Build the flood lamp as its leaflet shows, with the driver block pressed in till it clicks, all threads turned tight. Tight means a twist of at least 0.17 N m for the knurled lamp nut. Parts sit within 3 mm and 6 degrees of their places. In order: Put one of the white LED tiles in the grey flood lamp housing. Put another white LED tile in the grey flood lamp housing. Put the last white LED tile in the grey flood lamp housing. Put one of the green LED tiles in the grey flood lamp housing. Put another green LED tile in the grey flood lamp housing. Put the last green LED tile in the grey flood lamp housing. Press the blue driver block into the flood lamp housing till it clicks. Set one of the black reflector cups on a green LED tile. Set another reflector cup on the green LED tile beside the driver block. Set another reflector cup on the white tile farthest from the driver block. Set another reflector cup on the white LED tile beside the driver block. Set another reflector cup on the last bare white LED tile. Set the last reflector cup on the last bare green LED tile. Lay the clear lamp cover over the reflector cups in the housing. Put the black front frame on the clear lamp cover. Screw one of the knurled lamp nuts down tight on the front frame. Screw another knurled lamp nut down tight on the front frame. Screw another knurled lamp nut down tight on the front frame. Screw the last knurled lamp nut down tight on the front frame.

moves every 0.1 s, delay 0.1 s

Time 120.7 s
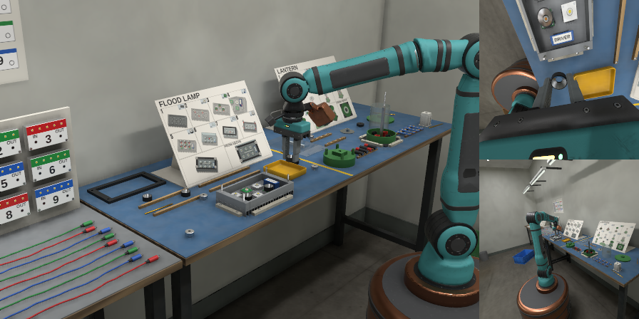C522 R539661658500600500428500569029

R436500457
R436500457
R436502457
R437505458
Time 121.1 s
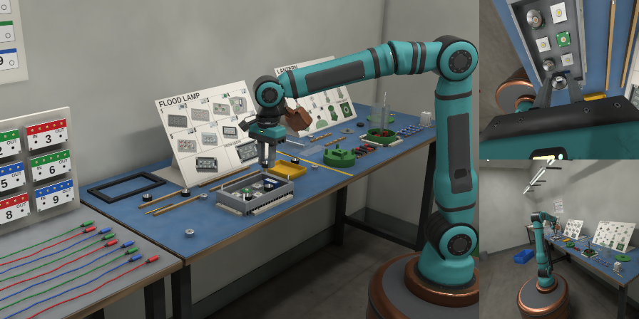C522 R519662645500600500428500569029

R441514461
R449521467
R465526477
R481525487
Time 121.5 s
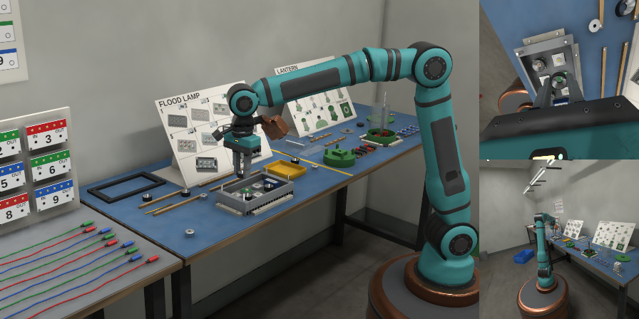C522 R501666634500600500428500569029

R494518495
hold
hold
hold
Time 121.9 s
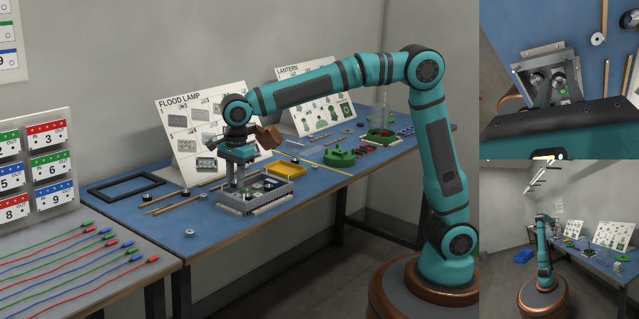C522 R498672632500600500428500569029

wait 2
R502504499
R502510499
R502514499
R502515500
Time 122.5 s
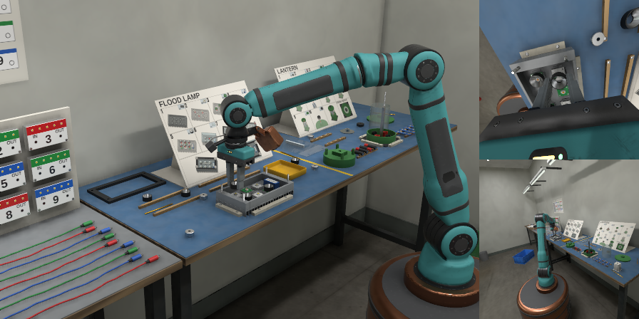C522 R498673631500600500428500569029

R502512500
R502508500
R501504500
hold
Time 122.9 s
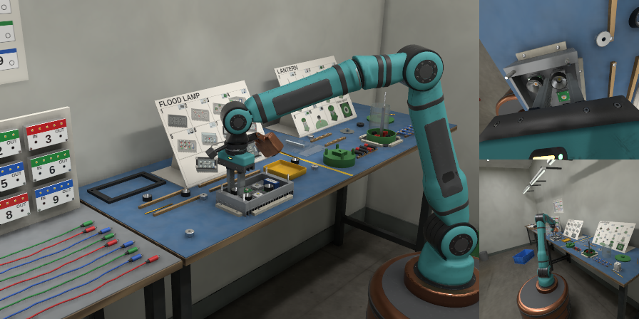C522 R498678631500600500428500569029

hold
hold
hold
R501499500500500500510
R501499500500500500509
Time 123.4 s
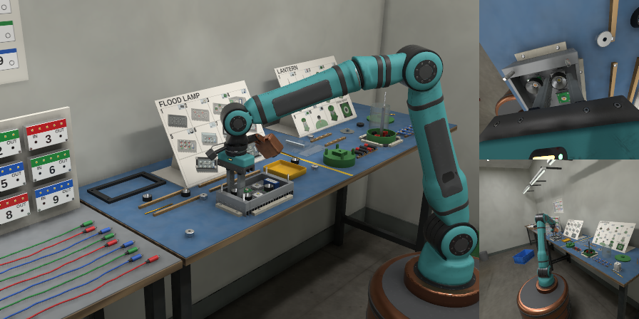C522 R498678631500600500428500569029

hold
hold
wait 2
R501489500
R500478500
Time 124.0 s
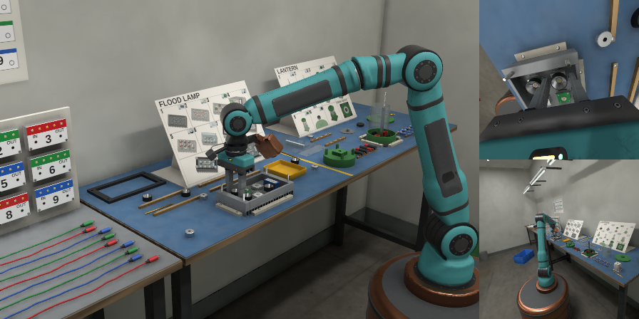C522 R498678631500600500428500569038

R492463498500495500500
R482454494500487500500
R463459489500475500500
R447469484500465500500
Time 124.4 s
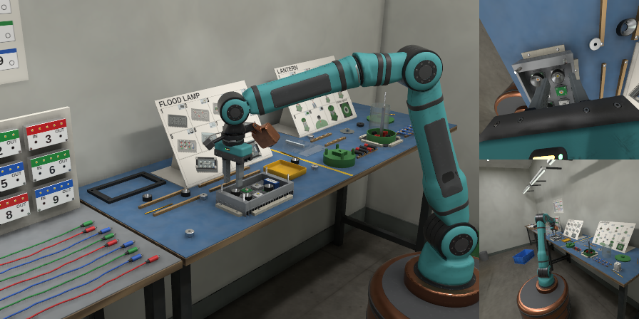C522 R495668631500600500423500564038

R434482483500457500500
R427491484500453500500
R424496490500450501500
R423498497500449501500
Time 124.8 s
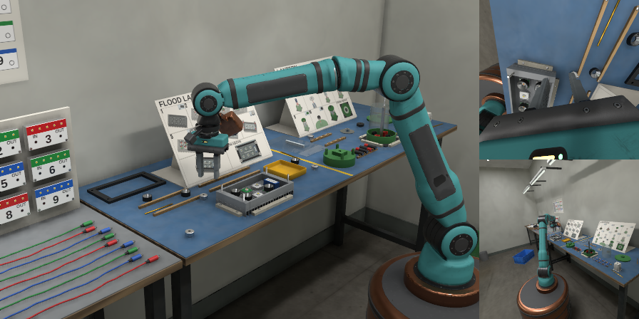C522 R476662626501600500403501526038

R423499507500448501500
R424500515500449501500
R426503523500450501500
R429507527500452501500
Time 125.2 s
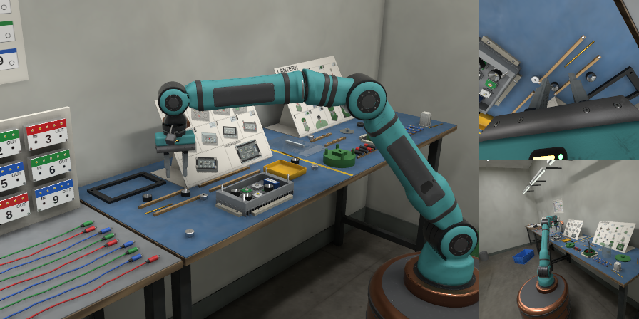C522 R452662627501600500404501472038

R438518527500458501500
R449528524500465501500
R467532516500477501500
R483530510
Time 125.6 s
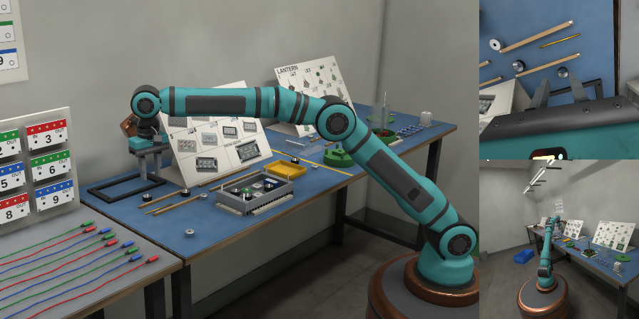C522 R433668635500600501426501433038

R494520504
hold
hold
R501500500500500500500
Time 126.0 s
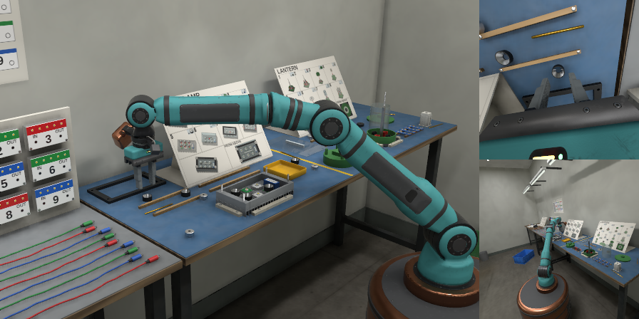C522 R430674636500600501430500428038

hold
hold
R502505500500499500504
R503512501
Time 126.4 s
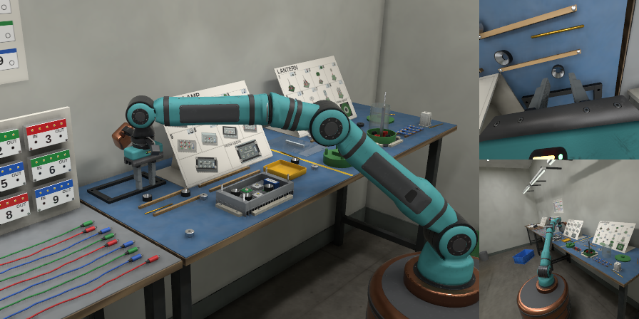C522 R430675636500600501430500428039

R503521501499499500500
R503526501
R502524500
R502519500
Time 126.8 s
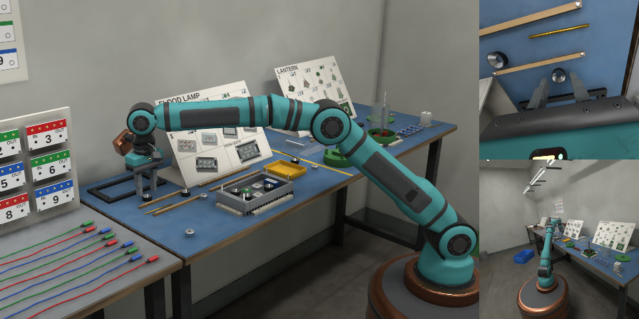C522 R430681637500600500431500428042

R501511500
hold
hold
hold
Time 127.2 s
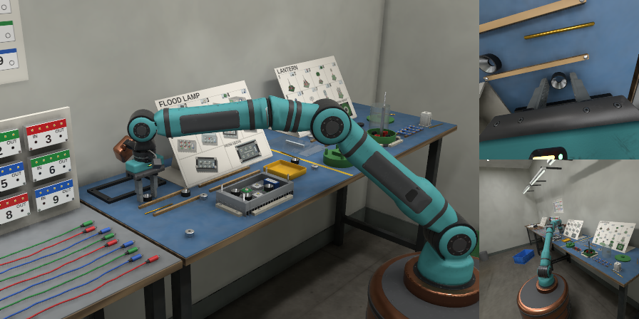C522 R430685637500600500431500428042

hold
R502498500500500500460
R502498500500500500460
R502498500500500500468
hold
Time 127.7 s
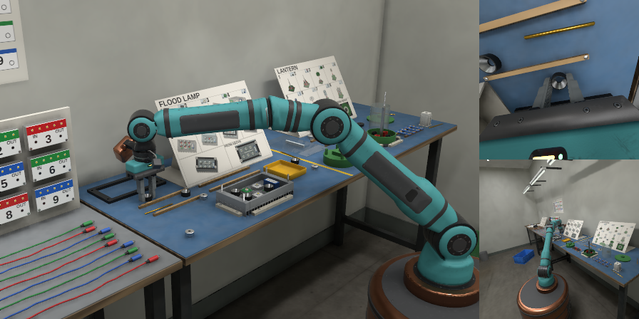C522 R430685637500600500431500428028

hold
R501498500
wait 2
R501489500
R502478500
R503461500
R508448499500499500500
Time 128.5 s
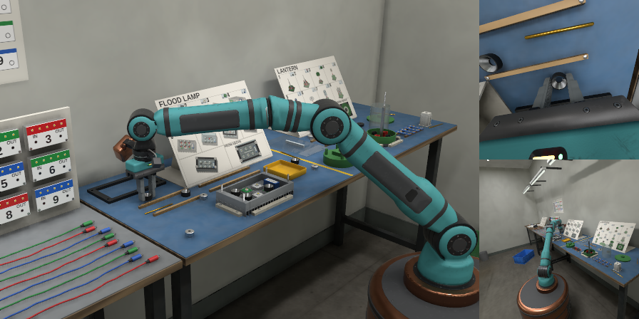C522 R430684637500600500431500428028

R522443497500497500500
R538446495500494500500
R556458493500491500500
R567471491500489500500
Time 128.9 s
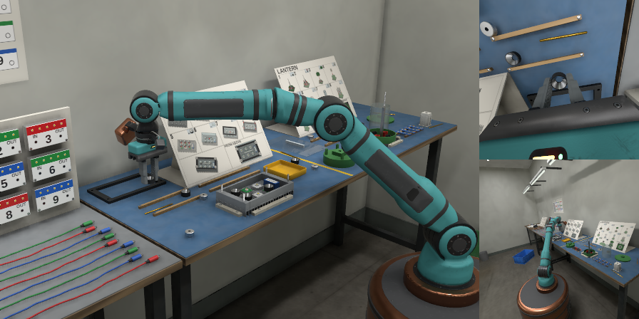C522 R435669636500600500433500426028

R574485492500488500500
R576493493500487500500
R578496497500487500500
R578497501500487500500
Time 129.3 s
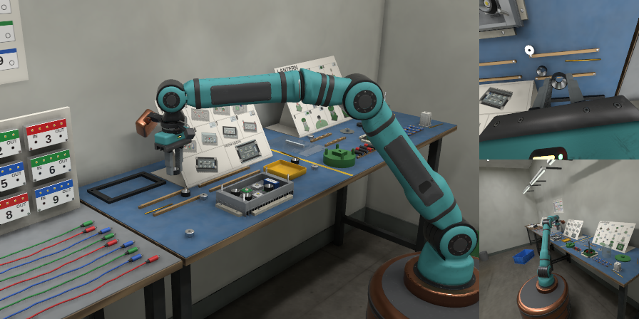C522 R455662633500600500442500418028

R578498508500487500500
R577498513500487500500
R576498519500487500500
R574499524500487500500
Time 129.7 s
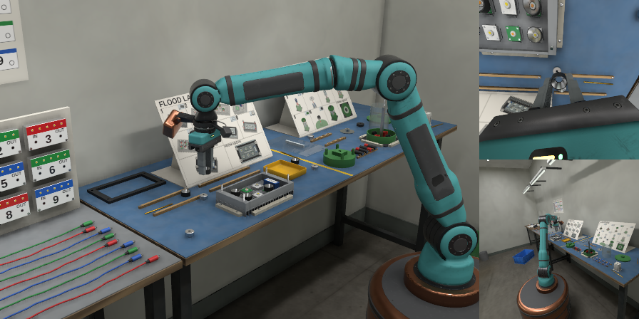C522 R479662635500600500454500411028

R573501528500487500500
R570504530500487500500
R565512528501488499500
R555521524501490500500
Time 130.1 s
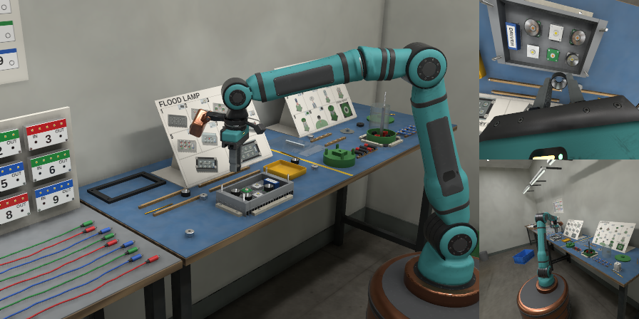C522 R501662642500600499467499406028

R539526517
R522526510
R510518504
hold
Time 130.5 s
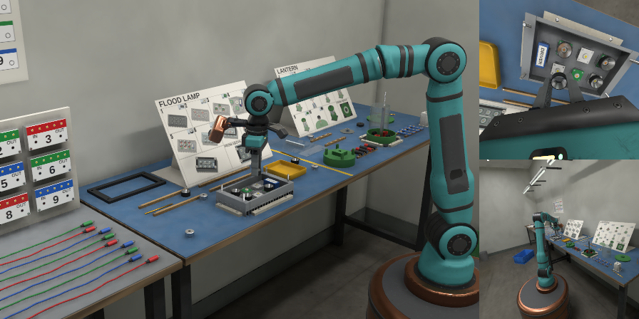C522 R515669649500600500475500403028

hold
hold
hold
R500504500
R500509500499500499500
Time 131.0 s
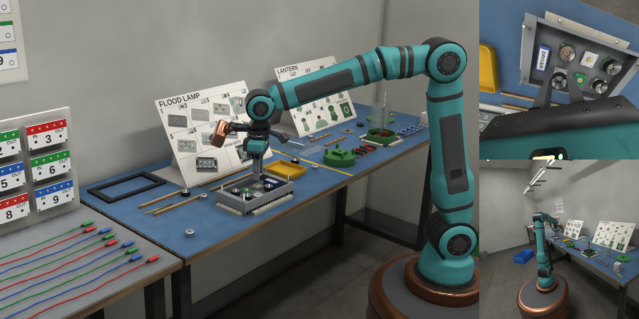C522 R515672649500600500476500403028

R500513500
R501514500
R501511500
R502508500
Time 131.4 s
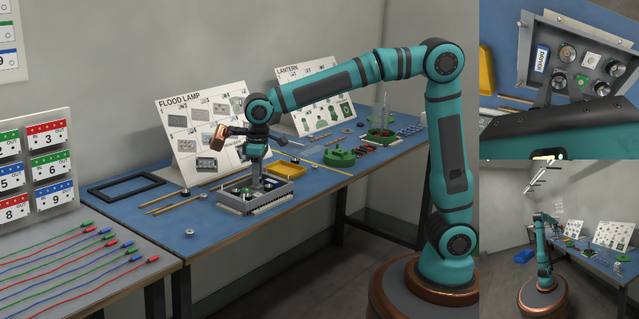C522 R515676649501600500476500403028

R501504500
hold
hold
hold
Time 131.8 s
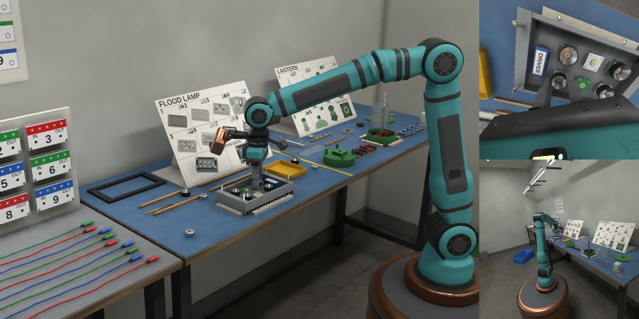C522 R515678649501600499476500403028

R501499500500500501510
R501499500500500501509
hold
hold
